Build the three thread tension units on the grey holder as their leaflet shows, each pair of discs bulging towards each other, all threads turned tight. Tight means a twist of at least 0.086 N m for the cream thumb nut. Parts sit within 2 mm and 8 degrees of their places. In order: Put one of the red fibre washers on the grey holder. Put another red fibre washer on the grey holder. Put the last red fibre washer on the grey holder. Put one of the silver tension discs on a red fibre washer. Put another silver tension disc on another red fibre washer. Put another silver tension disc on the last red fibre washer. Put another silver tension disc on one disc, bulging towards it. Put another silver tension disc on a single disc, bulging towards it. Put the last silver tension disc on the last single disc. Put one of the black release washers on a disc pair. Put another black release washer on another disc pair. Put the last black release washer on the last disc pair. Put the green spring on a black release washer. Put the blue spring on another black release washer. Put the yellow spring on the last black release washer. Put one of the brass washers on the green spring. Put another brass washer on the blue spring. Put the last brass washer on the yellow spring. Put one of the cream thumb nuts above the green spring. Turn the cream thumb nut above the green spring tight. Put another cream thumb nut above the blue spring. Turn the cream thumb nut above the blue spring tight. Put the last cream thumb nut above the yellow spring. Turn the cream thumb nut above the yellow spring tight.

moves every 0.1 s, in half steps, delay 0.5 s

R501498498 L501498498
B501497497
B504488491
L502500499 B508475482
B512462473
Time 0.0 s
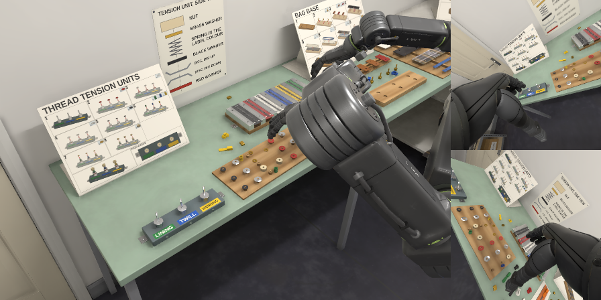C541 R569659513500600500413500549081t513490603i518589604m503590605r489590602l476588586e664630506 L532645431500600500587500451081t513510603i518411604m503410605r489410602l476412586e529576351

B514453466
B516446461
B517443458
B517442458
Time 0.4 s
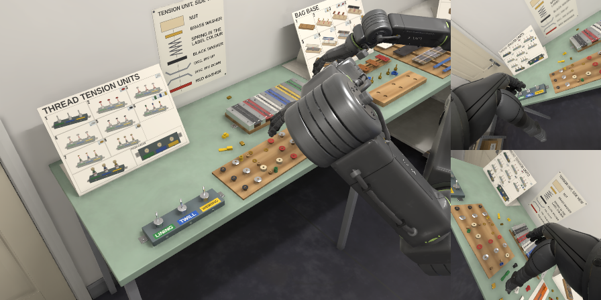C541 R573658517500600500414500551081t513490603i518589604m503590605r489590602l476588586e668630510 L533645436500600501586500449081t513510603i518411604m503410605r489410602l476412586e529576358

B516445460
B514451465
B512461471
B509472479
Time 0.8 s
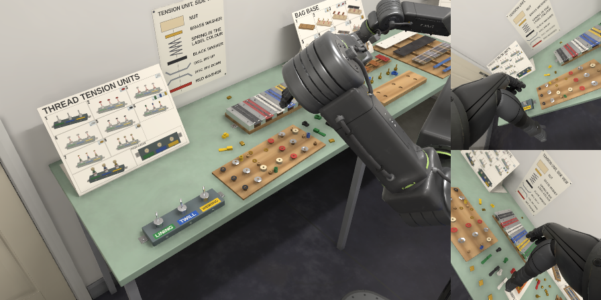C541 R594659546500600499420500560081t513490603i518589604m503590605r489590602l476588586e687630525 L546646469500600500580500440081t513510603i518411604m503410605r489410602l476412586e533576390

B505484488
hold
hold
hold
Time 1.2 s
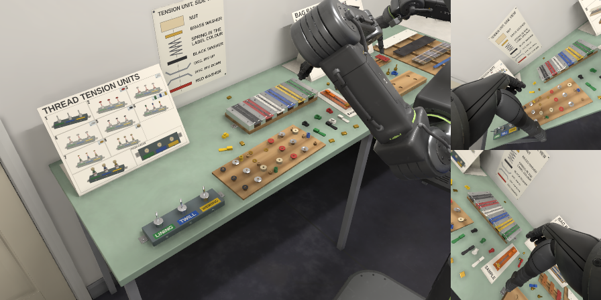C541 R617659569500600499427500568081t513490603i518589604m503590605r489590602l476588586e706630539 L561646498500600499574500432081t513510603i518411604m503410605r489410602l476412586e539576419

hold
hold
hold
hold
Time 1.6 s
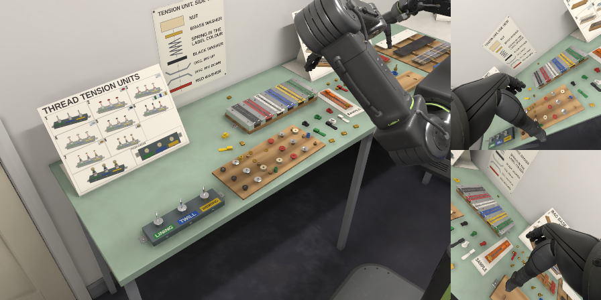C541 R621659572500600500428500569081t513490603i518589604m503590605r489590602l476588586e710630541 L564645502500600500572500431081t513510603i518411604m503410605r489410602l476412586e540576425

L498498492
hold
hold
hold
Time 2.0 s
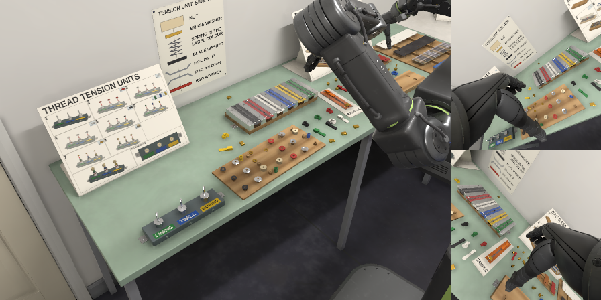C541 R621659573500600499428500569081t513490603i518589604m503590605r489590602l476588586e711630541 L564646502500600500572500431081t513510603i518411604m503410605r489410602l476412586e541576426

hold
Lm500501500
Li498500500m500513500r500507501l500501501
Li497500500m500540488r500532497l501517506
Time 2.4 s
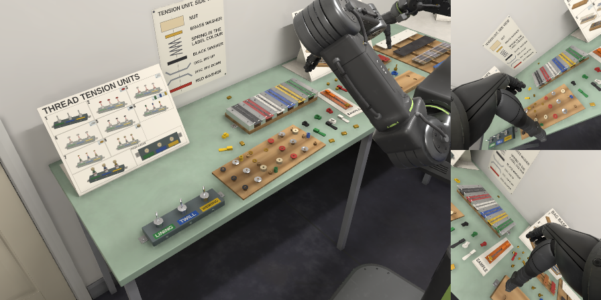C541 R621659572500600500428500569081t513490603i518589604m503590605r489590602l476588586e711630541 L564645502500600500572500431081t513510603i518411604m503410605r489410602l476412586e541576425

Li496500500m501546471r501553476l505544499
Li497500500m502536460r502546460l506553476
Lm502515469r501523459l504535460
Li499500500
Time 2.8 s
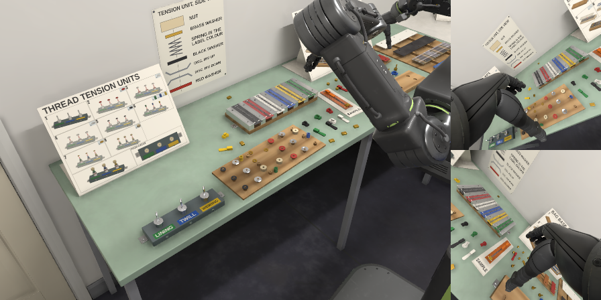C541 R621659572500600500428500569081t513490603i518589604m503590605r489590602l476588586e711630541 L564645502500600500572500431081t513510603i517411604m503414605r490411602l476412586e541576425

Lm500501495l500500485
Lr500500497l501500498
L499506496t500495501i500505501l501500498
L495516497502504499500t500491500i500510498
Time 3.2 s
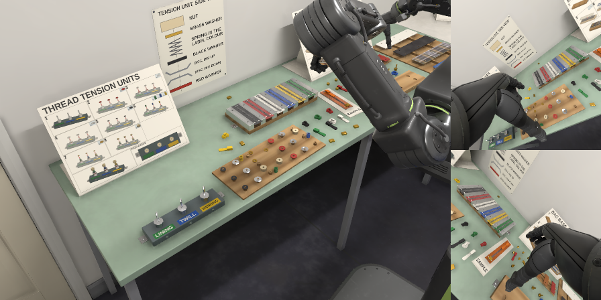C541 R621659572500600500428500569081t513490603i518589604m503590605r489590602l476588586e711630541 L564645502500600500572500431061t513510603i513411604m505462567r491466566l482468567e541576425

L491536498501508498500t500489495i500511495
L485560498503512495500t500487489i500512488l500500499
L479588498505516495500t500488488i500511489
L473610499505518495500t500488491i500510492e456556521
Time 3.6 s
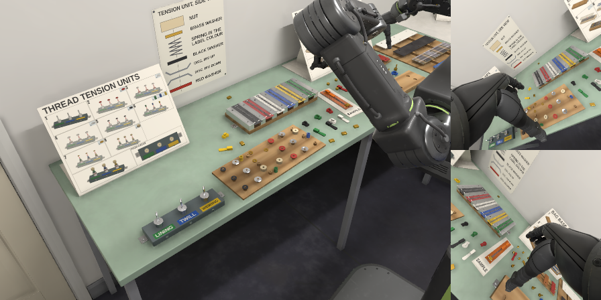C541 R621659572500600500428500569081t513490603i518589604m503590605r489590602l476588586e711630541 L564646502500600500572500431059t513510604i513413604m505463563r491466556l482468552e541576425

L469626501505518495500t501489495i501509497e453566526
L469632501505518495500t500496499i500504498m500500499r500500499l500500499e452576528
L468636499505518495500t500498499i500502500m501500500e448588527
L468638499505518495500i501503500e449596525
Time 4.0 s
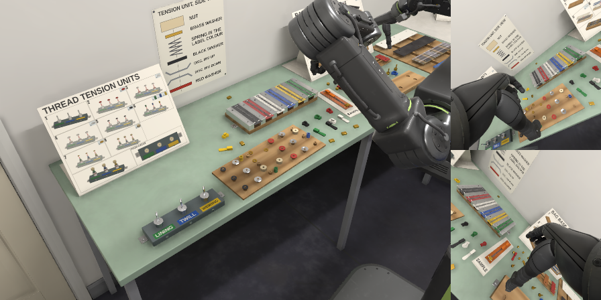C541 R621659572500600500428500569081t513490603i518589604m503590605r489590602l476588586e711630541 L562653502502600501568499427034t513493595i513430594m505463563r491466556l482467550e537580427

L466638499505518495500t501491497i502510497m500500498r500500498l501500499e442616515
L466638499505518495500t500498500i500502500m499500500r500500501l501500501e440636502
L466638499507518494500t500496499i500504499r501500500l501500500e440650486
L466640499507518494500t500502501i499496502m500500501r500500501l500500501e447660474
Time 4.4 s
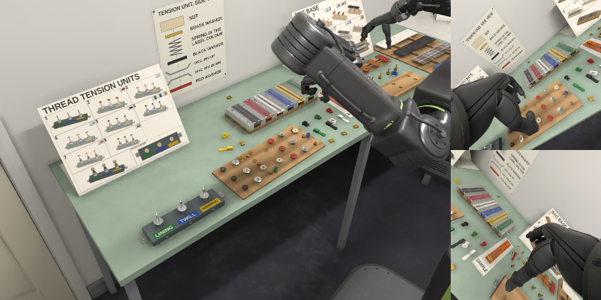C541 R621659572500600500428500569081t513490603i518589604m503590605r489590602l476588586e711630541 L557673503505600503561499421022t513485591i514437591m505463562r491466555l482467550e529591431

L467634501507516494500e461648472
L469622501505512496500e475624478
L473602499504508499500
L480576497
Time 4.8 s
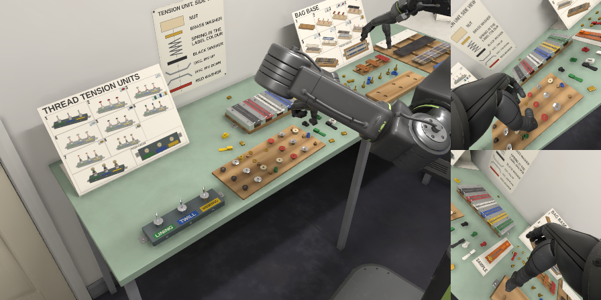C541 R621659572500600500428500569081t513490603i518589604m503590605r489590602l476588586e711630541 L552694504508600504553499415015t513480590i514442590m505463562r492466555l482467550e521609432

L487550498
L493528498
hold
hold
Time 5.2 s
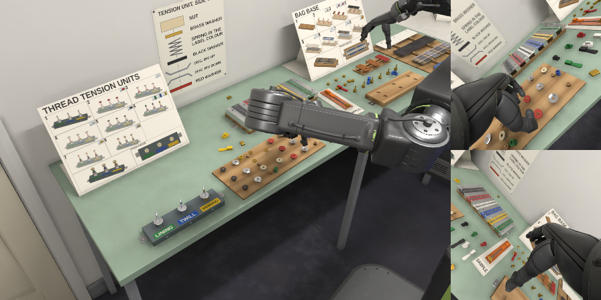C541 R621659572500600500428500569081t513490603i518589604m503590605r489590602l476588586e711629541 L548714504512599505546499411018t514482590i514440591m505463562r491466555l482467550e516629429

hold
hold
hold
hold
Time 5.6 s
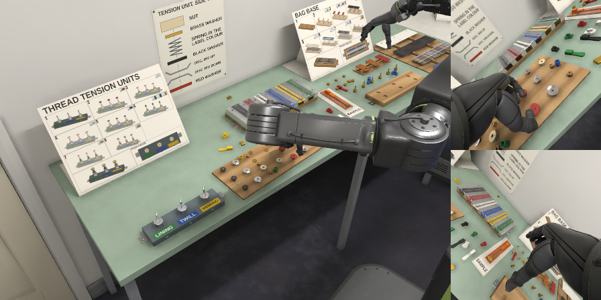C541 R621659572500600500428500569081t513490603i518589604m503590605r489590602l476588586e711629541 L546720504511599506545500411018t514482590i514440591m505463562r491466555l482467550e516635428

L499496496
hold
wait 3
L501506498
L501516498
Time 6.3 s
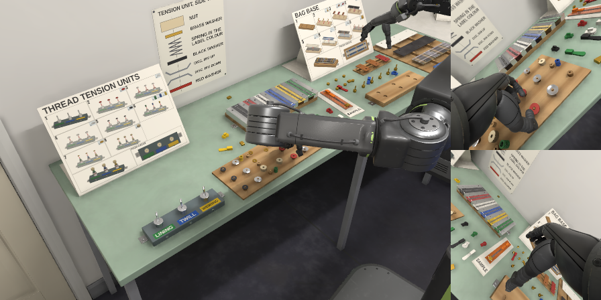C541 R621659572500600500428500569081t513490603i518589604m503590605r489590602l476588586e711629541 L546720504511599506545500411018t514482590i514440591m505463562r491466555l482467550e516635428

L501528498
L501536498
L501536498
L501532496
hold
L501510496
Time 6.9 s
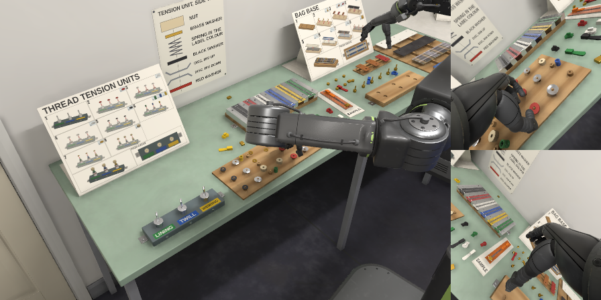C541 R621659572500600500428500569081t513490603i518589604m503590605r489590602l476588586e711629541 L546721504511599506545500411018t514482590i514440591m505463562r491466555l482467550e516637428

hold
Lt500498500i500503500
Lt501495500i501505500
L499500498
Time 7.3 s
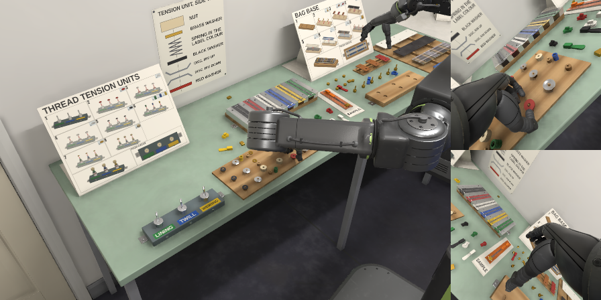C541 R621659572500600500428500569081t513490603i518589604m503590605r489590602l476588586e711629541 L546727504511599506545500411018t514482590i514440591m505463562r491466555l482467550e516641429

Li501505500
Lt500498500i500505500
Li500505500
Lt500502500i500501500
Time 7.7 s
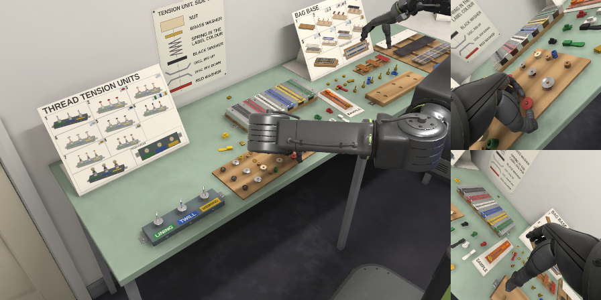C541 R621659572500600500428500569081t513490603i518589604m503590605r489590602l476588586e711629541 L546728504511599506545500411016t514481590i514441591m505463562r491466555l482467550e516641429

Lt500499499i501503498m500500498r500499498l500500498
Lt500498499m500500497r500500497l501500498
Lt500496499i500503499
Lm500500497r500500498l501500498
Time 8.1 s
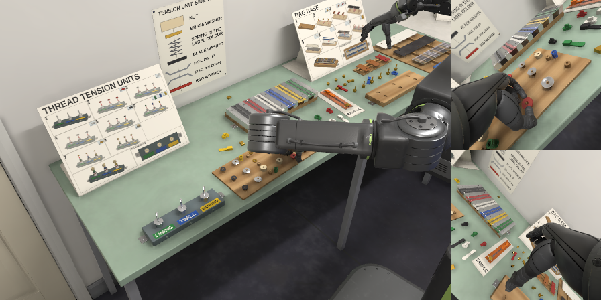C541 R621659572500600500428500569081t513490603i518589604m503590605r489590602l476588586e711629541 L546728504511599506545500411010t514477590i515446592m505463562r491466555l482467550e516641429

Lr500500498l500500498
Li501504498m500500497r500500498
hold
Lr500499499l500499499
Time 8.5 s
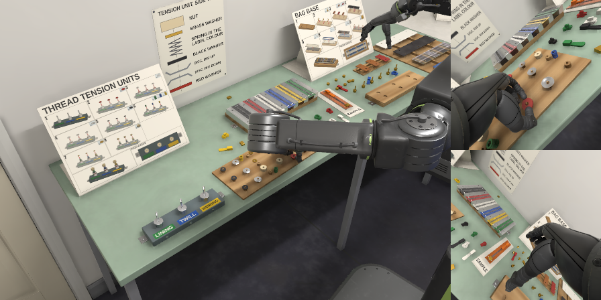C541 R621659572500600500428500569081t513490603i518589604m503590605r489590602l476588586e711629541 L546728504511599506545500411010t515477590i515447591m505463560r491466553l482467548e516641429

hold
L499498498
L499494498
L499490498
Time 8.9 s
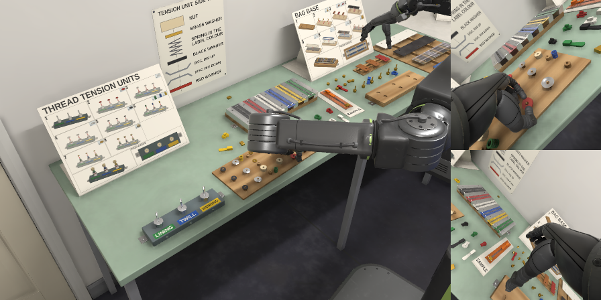C541 R621659572500600500428500569081t513490603i518589604m503590605r489590602l476588586e711629541 L546727504511599506545500411009t515476590i515446592m505463557r492466551l482467546e516641429

L499486498e499484504
L499476498
L499468496
L486456487
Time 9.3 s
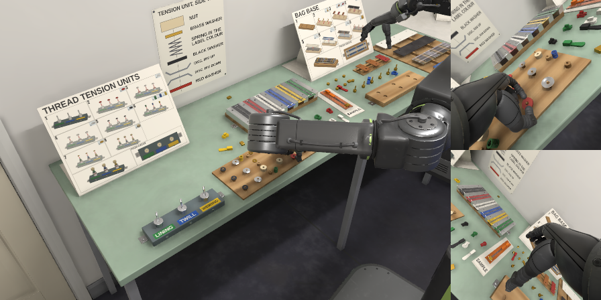C541 R621659572500600500428500569081t513490603i518589604m503590605r489590602l476588586e711629541 L546727504511599506545500411009t515476590i515447592m505463556r492466550l482466546e516641429

L466452474500498500500e484474451
L438458457499494498500
L415466441499492498500e478486400
Re497506503 L397474430500490500500e482490387
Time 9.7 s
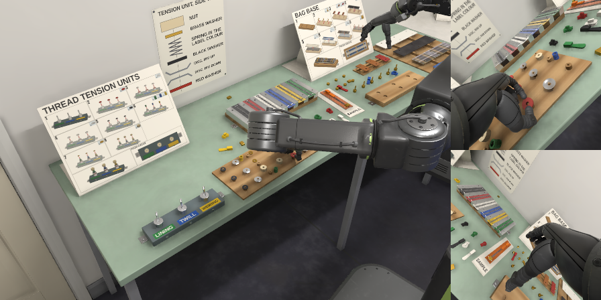C541 R621659572500600500428500569081t513490603i518589604m503590605r489590602l476588586e711629541 L546725504511599506545500411009t515476590i515447592m505463556r492466550l482466546e516638429

L384476423500490500500e488496379
L379478420500490500500e496494383
L377478419500490500500e502494385
L376478417500488500500e507490394
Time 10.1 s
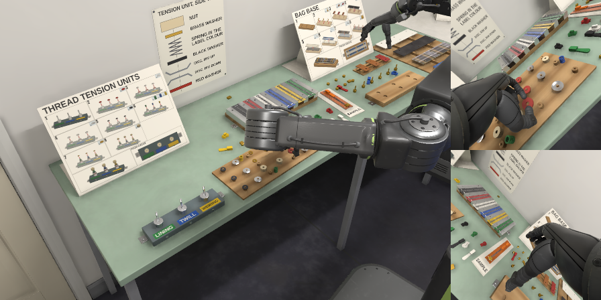C541 R621659572500600500428500569081t513490603i518589604m503590605r489590602l476588586e711630541 L540719500511599506547500412009t515476590i515447592m505463556r492466550l482466546e513634419

L376478417500488500500e513494401
L376478417500488500500e515496413
L377478419501488502500e517498422
L377478419501490502500e518500432
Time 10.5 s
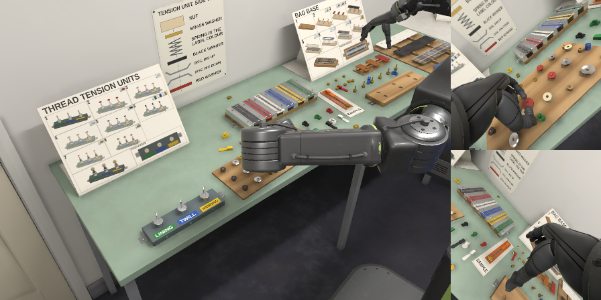C541 R621659572500600500428500569081t513490603i518589604m503590605r489590602l476588586e711630541 L523715489511599507551500414009t515476590i515447591m505463556r492466550l482466546e512633400

L377480419501490502500
L376484417500490500500e516504454
L376486417500488500500e513508465
L376490417500488500500e509508474
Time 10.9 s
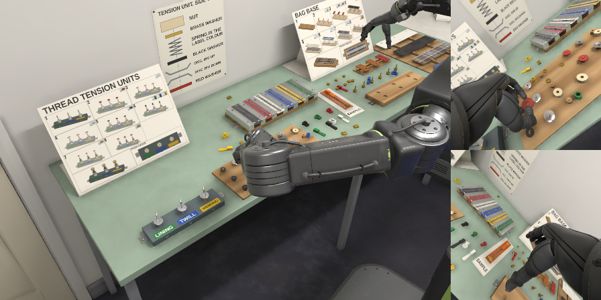C541 R621659572500600500428500569081t513490603i518589604m503590605r489590602l476588586e711629541 L504712476511599507556500417009t515476590i515447591m505463556r492466550l482466546e515633386

L374492417501488502500
L374496417501490502500
L376498417501490502500
L377498419501490502500
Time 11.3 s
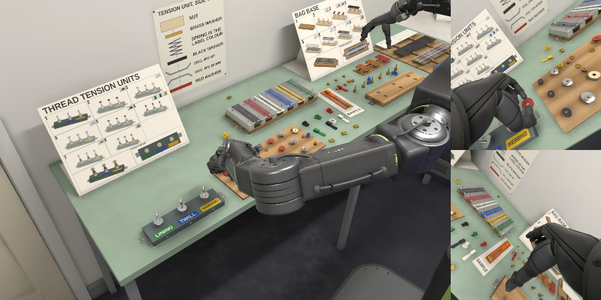C541 R621659572500600500428500569081t513490603i518589604m503590605r489590602l476588586e711629541 L485709464511599508561500421009t515476590i515447591m505463556r492466550l482466546e517633377

L379498420
L390498427
L407502437
L433510455
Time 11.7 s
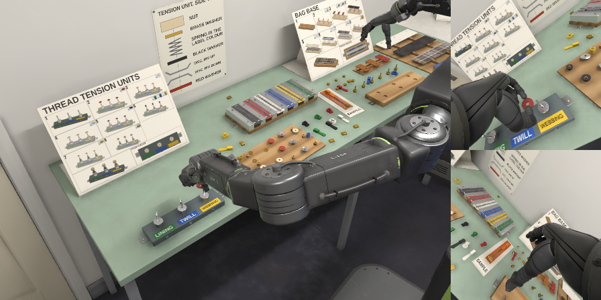C541 R621659572500600500428500569081t513490603i518589604m503590605r489590602l476588586e711630541 L466708451511599509566500425009t515476590i515447591m505463556r492466550l482466546e518635376

L458518470
L479518485
hold
L499504498
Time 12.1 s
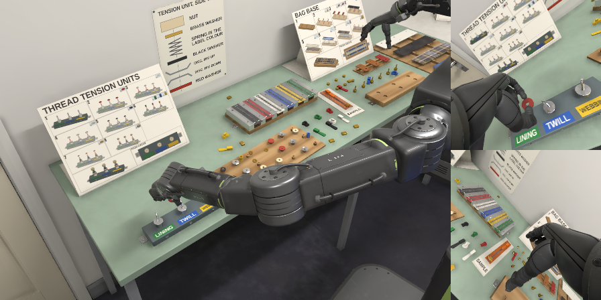C541 R621659572500600500428500569081t513490603i518589604m503590605r489590602l476588586e711630541 L447708439510599509568500427009t515476590i515447591m505463556r492466550l482466546e516640381

hold
hold
hold
hold
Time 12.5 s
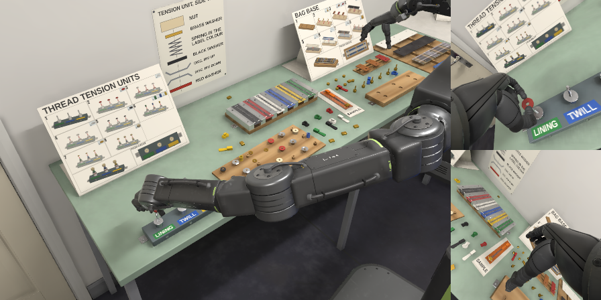C541 R621659572500600500428500569081t513490603i518589604m503590605r489590602l476588586e711630541 L440710434510599510568500427009t515476590i515447591m505463556r492466550l482466546e515644386

hold
L504498501
hold
hold
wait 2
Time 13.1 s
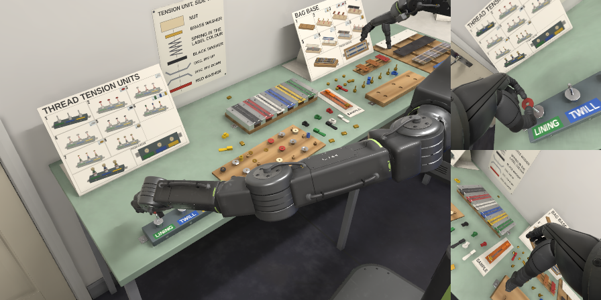C541 R621659572500600500428500569081t513490603i518589604m503590605r489590602l476588586e711630541 L440711434509599509568500427009t515476590i515447591m505463556r492466550l482466546e515644386

L501500498503498495500
L501502496511498487500
L503504495514500484500
L503506495
L503508497
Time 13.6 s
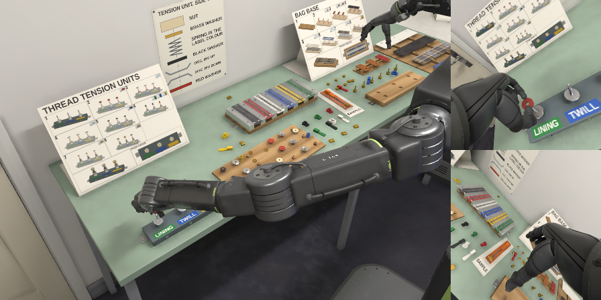C541 R621659572500600500428500569081t513490603i518589604m503590605r489590602l476588586e711630541 L440711434509599509568500427009t515476590i515447591m505463556r492466550l482466546e515644386

L503508497
L502508499
L502510499
L502512499
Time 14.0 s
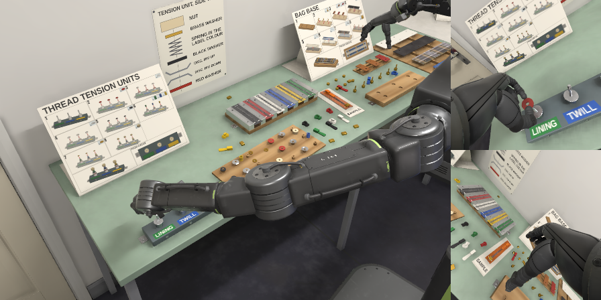C541 R621659572500600500428500569081t513490603i518589604m503590605r489590602l476588586e711630541 L440712434516598515569500427009t515476590i515447591m505463556r492466550l482466546e515646389

L502514499
L504514499
L504514499
L502514499
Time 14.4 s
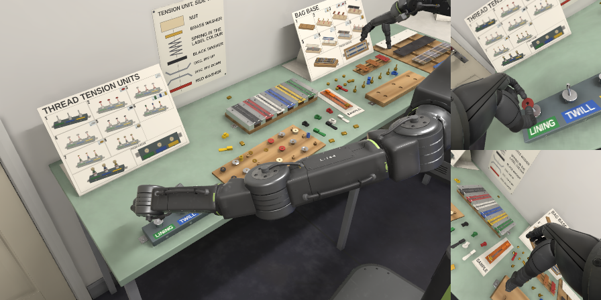C541 R621659572500600500428500569081t513490603i518589604m503590605r489590602l476588586e711630541 L440713434517597516568500427009t515476590i515447591m505463556r492466550l482466546e515648391

L502514499
L502516499
L504514499
L504514499
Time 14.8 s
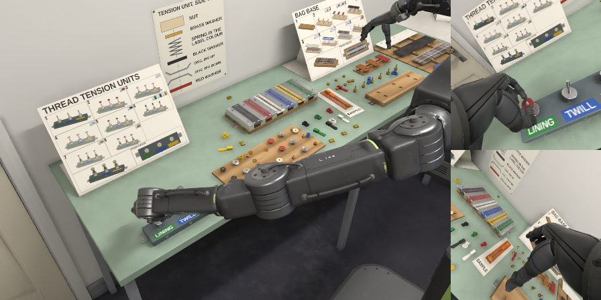C541 R621659572500600500428500569081t513490603i518589604m503590605r489590602l476588586e711630541 L440716434517597515568500427009t515476590i515447591m505463556r492466550l482466546e515649392

L504514499
L502514499
L502514499
L502510499
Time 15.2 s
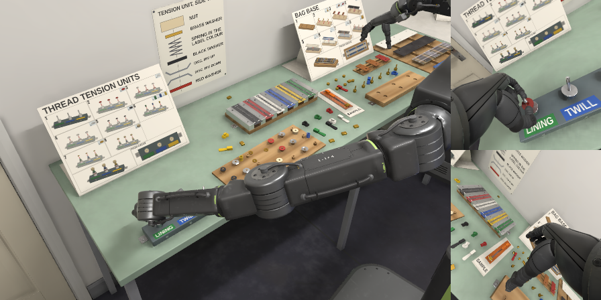C541 R621659572500600500428500569081t513490603i518589604m503590605r489590602l476588586e711630541 L440718434517597516568500427009t515476590i515447591m505463556r492466550l482466546e515651394

hold
hold
hold
hold
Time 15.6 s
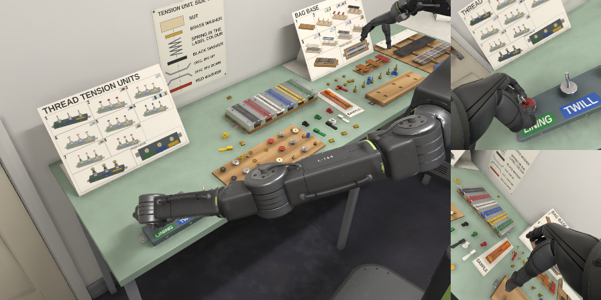C541 R621659572500600500428500569081t513490603i518589604m503590605r489590602l476588586e711630541 L440721434517597516568500427009t515476590i515447591m505463556r492466550l482466546e516653397

Lt500499499i500502499
Lt500501500i500501500
Li500499500
Lt500502500i500498500
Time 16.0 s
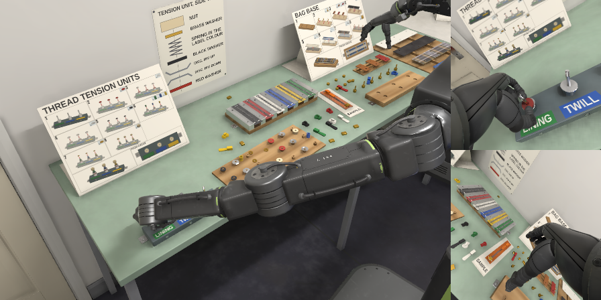C541 R621659572500600500428500569081t513490603i518589604m503590605r489590602l476588586e711630541 L440721434517597516568500427009t515476590i515447591m505463556r492466550l482466546e516654398

Lt500503500i500495500m500500501
Li499495500m500500503r500500502l500500501
Lt499502500m500500505r500500503l500500502
Ll500500502
L504492499m500500503
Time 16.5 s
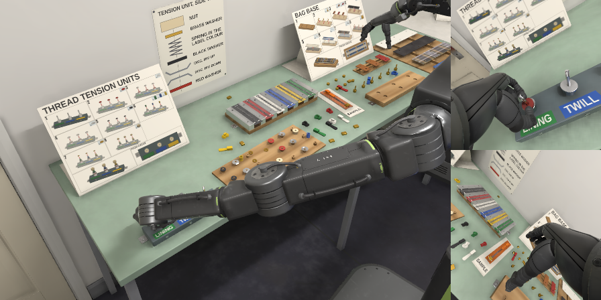C541 R621659572500600500428500569081t513490603i518589604m503590605r489590602l476588586e711630541 L440722434517597515568500427010t515477590i515447591m505463556r492466550l482466546e516654398

L504478499m500500502r500500502l500500501
L502454499l500500501
L501424498
L518412512t500502500i500498500l501500501
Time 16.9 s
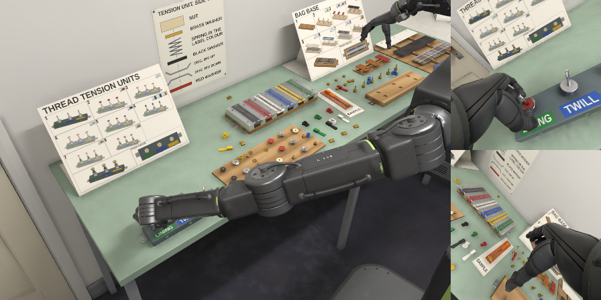C541 R621659572500600500428500569081t513490603i518589604m503590605r489590602l476588586e711630541 L440722434517597515568500427015t514480590i514441592m505463560r492466553l482466547e516654398

L547416532500502500500
L579436557500504500500
L603462577501508502500r500501501l500501501
L615480590501510502500
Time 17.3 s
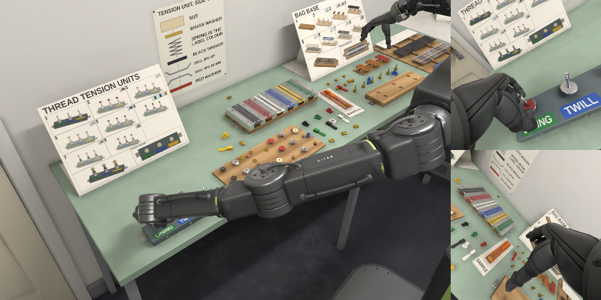C541 R621659572500600500428500569081t513490603i518589604m503590605r489590602l476588586e711630541 L440718434517597515568500427016t514480590i514441592m505463562r492466555l481466548e515650393

L621492596501510502500
L622496598499512502500
L623498596499512502500
L623502596499512502500
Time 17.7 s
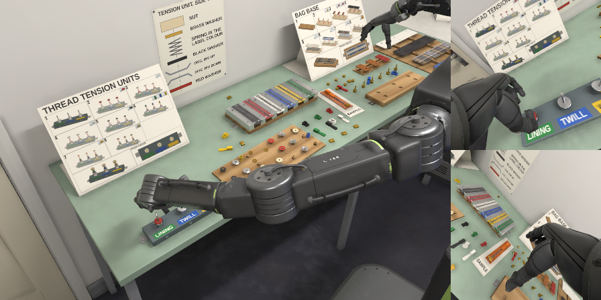C541 R621659572500600500428500569081t513490603i518589604m503590605r489590602l476588586e711630541 L446706439517598514568499427019t514482590i514439592m505463562r492466555l482466549e517641380

L623504596501512502500e490488524
L623512596501510502500
L621516596499510502500
L621522595499510502500
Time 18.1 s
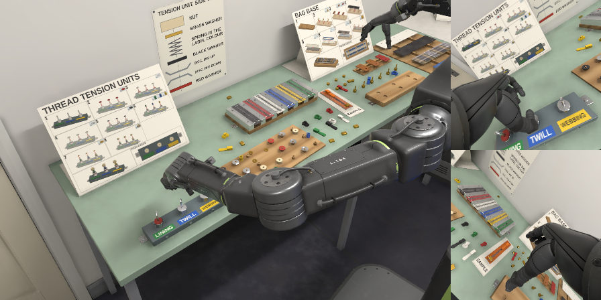C541 R621659572500600500428500569081t513490603i518589604m503590605r489590602l476588586e711630541 L464705454515598513564500423019t514482590i514439592m505463562r492467556l482467550e518638377

L620524593499512502500
L620528593499512502500
L618528593501510502500
L618530593499510502500
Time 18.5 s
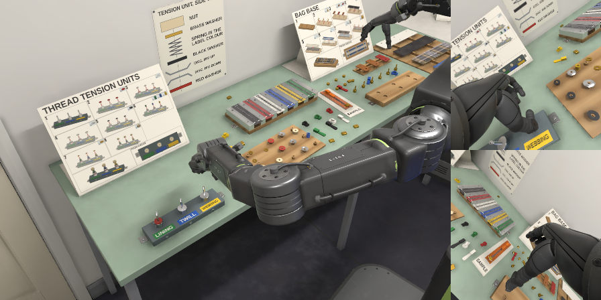C541 R621659572500600500428500569081t513490603i518589604m503590605r489590602l476588586e710631541 L482706469514598511559500420019t514482590i514439592m505463562r492467556l482467550e516637381

L618528593501510502500e496532597
L618528593499510502500
L618528593501510502500
L615528588499510502500
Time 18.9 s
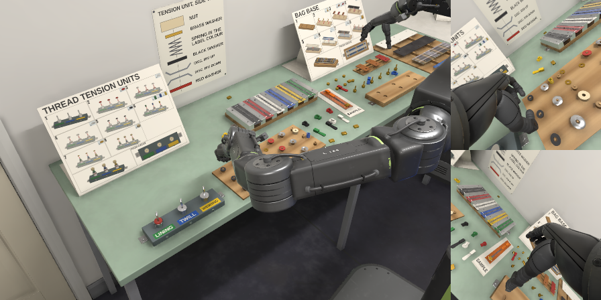C541 R621659572500600500428500569081t513490603i518589604m503590605r489590602l476588586e710631541 L500710483513599508554500416019t514482590i514439592m505463562r492467556l482467550e514640392

L607526582501508502500
L590520568501506502500
L569516551e519524567
L545510533
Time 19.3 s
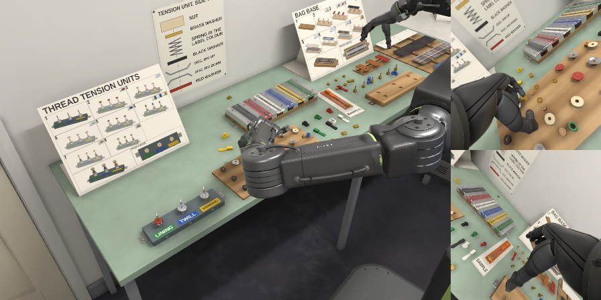C541 R621659572500600500428500569081t513490603i518589604m503590605r489590602l476588586e711630541 L518715498513599507550500413019t514482590i514439592m505463562r492467556l482467550e513646407

hold
L510502505
hold
hold
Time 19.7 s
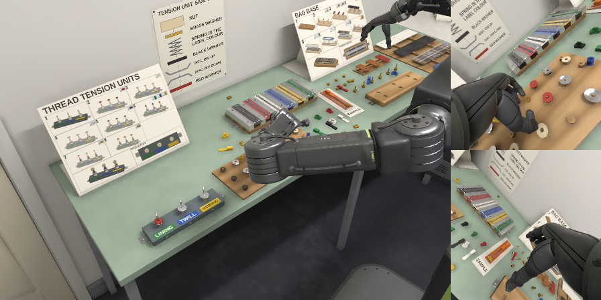C541 R621659572500600500428500569081t513490603i518589604m503590605r489590602l476588586e711630541 L533719511512599506546500411019t514482590i514439592m505463562r492467556l482467550e516652421

hold
hold
hold
L498498494
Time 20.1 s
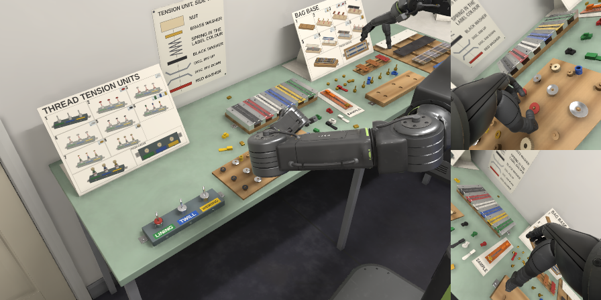C541 R621659572500600500428500569081t513490603i518589604m503590605r489590602l476588586e711630541 L537720515512599506546500411019t514482590i514439592m505463562r492467556l482467550e517652424

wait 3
L499500498
hold
hold
L501506498
